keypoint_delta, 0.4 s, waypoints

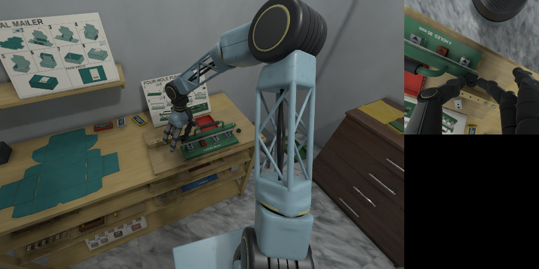R -99 678 660, -1 100 1, -69 0 -72, 22, tips 0 -24 176, 30 97 176, 0 21 178, -30 95 176. Camera 1635, 0 71 70, 100 0 0

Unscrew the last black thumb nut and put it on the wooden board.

R501500501470499494528499500t500509497i500500500m500485495r500500500
